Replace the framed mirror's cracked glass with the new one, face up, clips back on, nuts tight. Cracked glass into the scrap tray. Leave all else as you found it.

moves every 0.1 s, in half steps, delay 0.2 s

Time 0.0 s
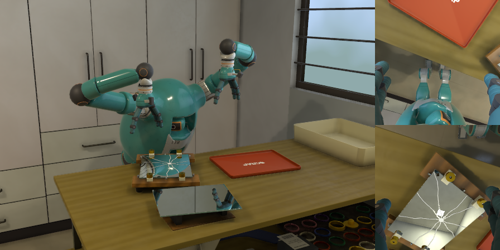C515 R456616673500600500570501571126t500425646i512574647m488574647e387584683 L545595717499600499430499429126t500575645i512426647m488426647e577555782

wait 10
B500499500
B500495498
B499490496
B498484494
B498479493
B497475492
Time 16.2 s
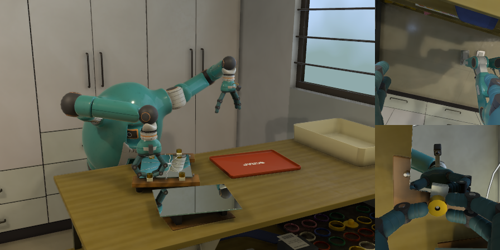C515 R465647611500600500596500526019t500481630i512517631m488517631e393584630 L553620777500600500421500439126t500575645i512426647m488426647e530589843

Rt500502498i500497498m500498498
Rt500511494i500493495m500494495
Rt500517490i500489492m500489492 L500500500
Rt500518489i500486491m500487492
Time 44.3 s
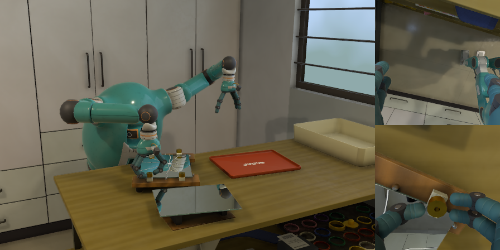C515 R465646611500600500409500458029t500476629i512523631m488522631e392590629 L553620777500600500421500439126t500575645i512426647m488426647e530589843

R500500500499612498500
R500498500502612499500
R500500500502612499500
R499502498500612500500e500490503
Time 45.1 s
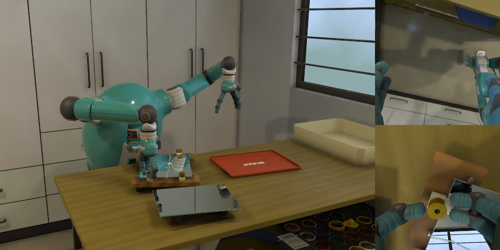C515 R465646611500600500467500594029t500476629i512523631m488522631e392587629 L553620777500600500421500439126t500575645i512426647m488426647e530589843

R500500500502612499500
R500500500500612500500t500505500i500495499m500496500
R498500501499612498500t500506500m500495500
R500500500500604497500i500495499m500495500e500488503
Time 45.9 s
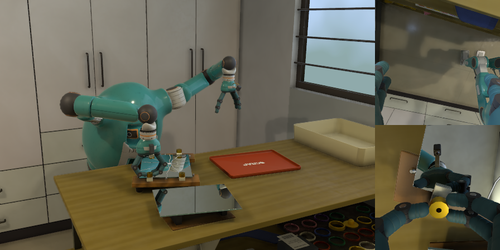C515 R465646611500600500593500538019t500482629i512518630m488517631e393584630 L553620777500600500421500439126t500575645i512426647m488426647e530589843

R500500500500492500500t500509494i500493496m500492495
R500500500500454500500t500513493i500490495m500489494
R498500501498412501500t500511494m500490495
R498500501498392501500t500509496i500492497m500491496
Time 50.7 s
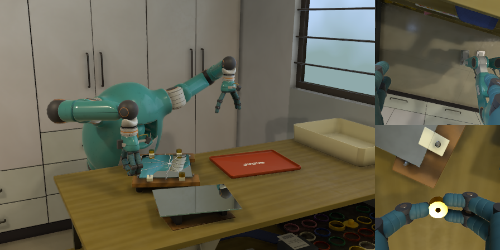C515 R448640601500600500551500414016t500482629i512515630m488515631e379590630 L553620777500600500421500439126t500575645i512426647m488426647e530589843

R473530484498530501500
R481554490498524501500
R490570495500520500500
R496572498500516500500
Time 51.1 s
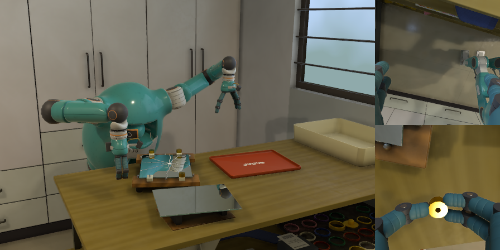C515 R440643596500600500528500404016t500482629i512515630m488515631e374591630 L553620777500600500421500439126t500575645i512426647m488426647e530589843

R500562500500512500500
R500544500500508500500
R500530500
R500520500t500503499i500496498m500495497
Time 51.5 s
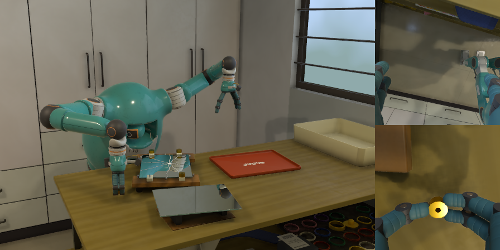C515 R439658596500600500516500401016t500482629i512515630m488515631e373596630 L553620777500600500421500439126t500575645i512426647m488426647e530589843

R500510500t500501499i500499499m500498499
Rt500499500i500501500m500501500
Rt500498500i500503500m500503500
Rt500497500i500504500m500504500
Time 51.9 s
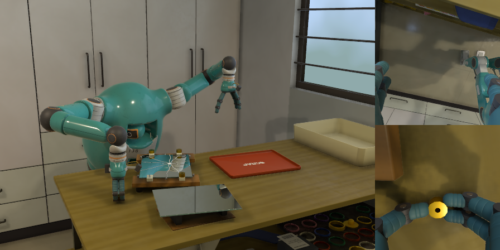C515 R439662596500600500514500401016t500482629i512515630m488515631e373597629 L553620777500600500421500439126t500575645i512426647m488426647e530589843

R500502500t500496500i500505500m500505500
Rt500495500i500506500m500507500
hold
Rm500505500
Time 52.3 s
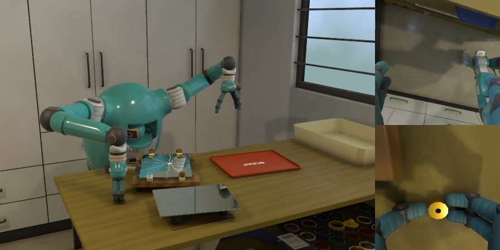C515 R439662596500600500514500401022t500479629i512518630m488518631e373598629 L553620777500600500421500439126t500575645i512426647m488426647e530589843

Rm500504500
hold
hold
hold
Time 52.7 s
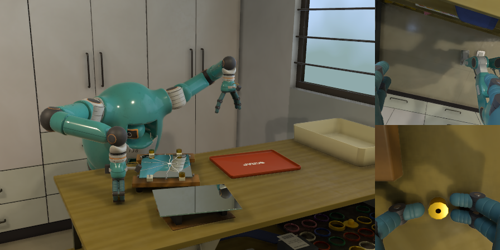C515 R439662596500600500514500401031t500475629i512523630m488524630e373598629 L553620777500600500421500439126t500575645i512426647m488426647e530589843

R500478500500502500500
R500452500500506500500m500499500
R500428500500516500500m500498500
R501418502500524500500e502466506
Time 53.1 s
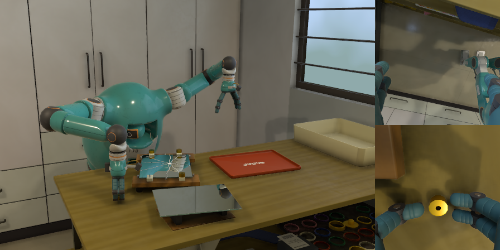C515 R439659596500600500513500401032t500475629i512523630m488526630e373597629 L553620777500600500421500439126t500575645i512426647m488426647e530589843

R508424503500532500500
R515442508500534500500
R522470513502534499500
R525488513500536500500
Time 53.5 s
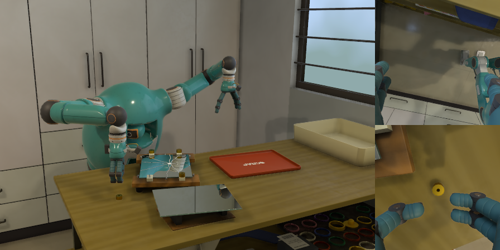C515 R440643596500600500494500400031t500475629i512523630m488524630e373591630 L553620777500600500421500439126t500575645i512426647m488426647e530589843

R527498513500536500500
R529502515500536500500
R529502515500536500500
R531502515500536500500
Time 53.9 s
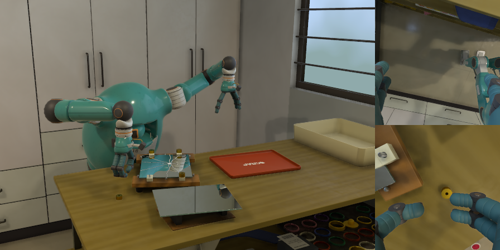C515 R445641599500600500468500405031t500475629i512523630m488524630e377590630 L553620777500600500421500439126t500575645i512426647m488426647e530589843

R530502514499536498500
R529502515499536498500
R528502518500536500500
R530502516500534500500e521494500
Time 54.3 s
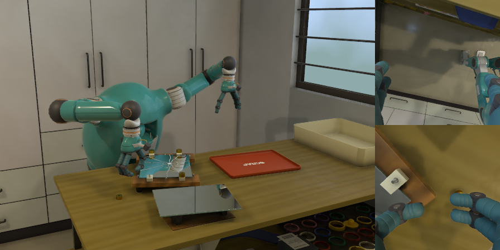C515 R452641602500600500444500417031t500475629i512523630m488524630e382590629 L553620777500600500421500439126t500575645i512426647m488426647e530589843

R530504516500536500500e524490500
R529502515500536500500e526496499
R529502515502536499500e523500499
R529504515502534499500
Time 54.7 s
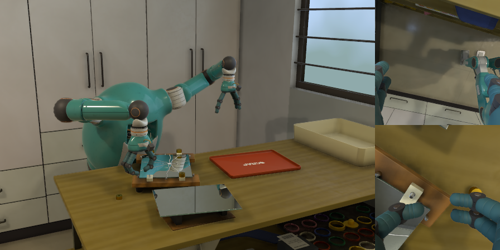C515 R458641606500600500424500435031t500475629i512523630m488524630e387589629 L553620777500600500421500439126t500575645i512426647m488426647e530589843

R529502515499534498500
R526502515499532498500
R516500510500520500500
hold
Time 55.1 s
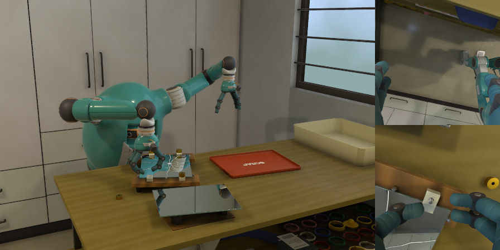C515 R464642609500600500410500457031t500475629i512523630m488524630e391589629 L553620777500600500421500439126t500575645i512426647m488426647e530589843

hold
R500500500500500500500
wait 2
R502516499
R502530499
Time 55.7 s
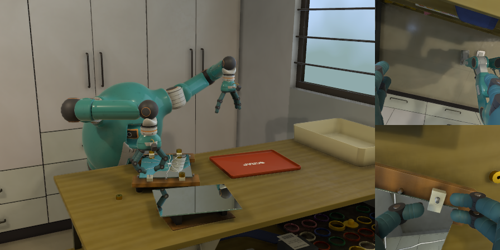C515 R465642610500600500407500463031t500475629i512523630m488524630e393589629 L553620777500600500421500439126t500575645i512426647m488426647e530589843

R500536500500502500500
R500530500
R502524499
R500520500
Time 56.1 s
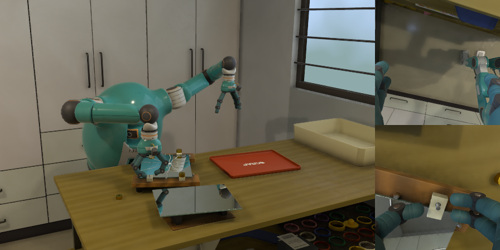C515 R466647610500600500407500463031t500475629i512523630m488524630e393591628 L553620777500600500421500439126t500575645i512426647m488426647e530589843

R500512500
Rt500500501
hold
Rt500503501i500496500m500496500
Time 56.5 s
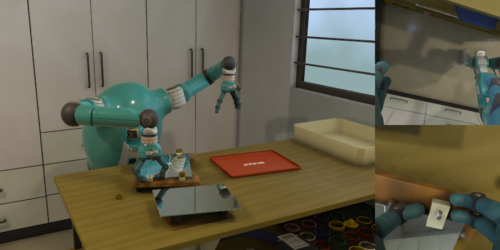C515 R466650610501600500407501464031t500476628i512523630m488524630e393592628 L553620777500600500421500439126t500575645i512426647m488426647e530589843

Rt500504501m500495500
Ri500496500
Rt500503501i500496501m500495501
Rt500503500i500496500m500495500
Rt500503500i500496500
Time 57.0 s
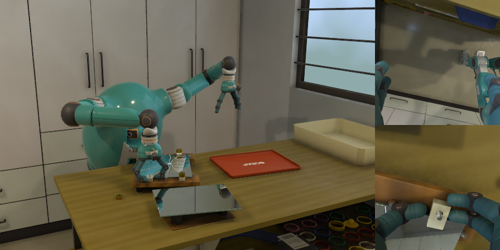C515 R466650610501600500407501464024t500478629i512519630m488520630e393592628 L553620778500600500421500439126t500575645i512426647m488426647e530589843

Rt500504500i500497500m500500499
Rt500504500
Rt500499500i500500501m500499500
Rt500502499i500498499m500496499
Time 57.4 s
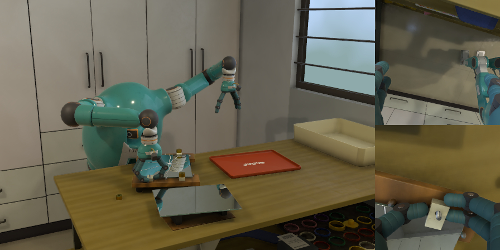C515 R466650610501600500407501464019t500480629i512515630m488517631e393593628 L553620777500600500421500439126t500575645i512426647m488426647e530589843

Rt500506496i500495497m500492497
Rt500510494i500492495m500490495
Rt500509496i500494497m500491496
R498498501m500490496
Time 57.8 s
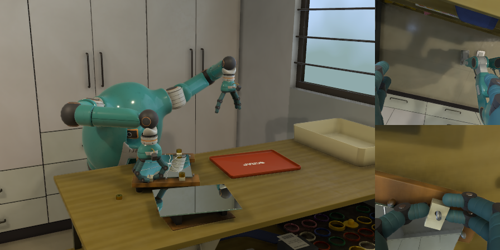C515 R466651610501600500407501464016t500482628i512513630m488516630e393593628 L553620777500600500421500439126t500575645i512426647m488426647e530589843

R498490501t500508497i500498501
R500482500t500507497i500500501m500491496
R501474502t500503499i500502502m500493498
R500472500t500502499i500503501m500494497
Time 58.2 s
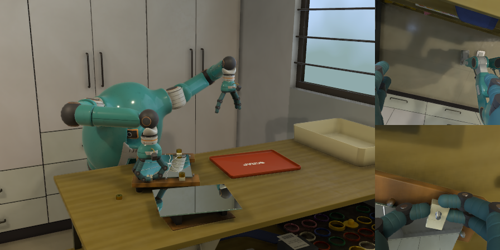C515 R466650610500600500407500464013t500483628i512509628m488517631e393592628 L553620777500600500421500439126t500575645i512426647m488426647e530589843

R500474500t500501500i500503502m500495498
R500482500t500501500
Rt500501500
R500500500i500500499
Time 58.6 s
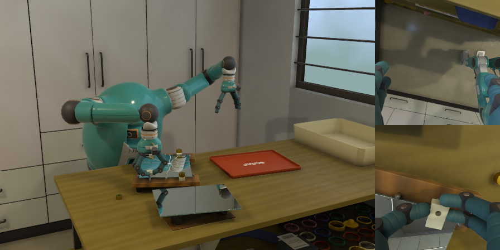C515 R466645610500600500407500463014t500483629i512511630m488517631e393590629 L553620777500600500421500439126t500575645i512426647m488426647e530589843

Rt500501499i500500499
R498498501
R492488499500506500500
R483478496500516500500
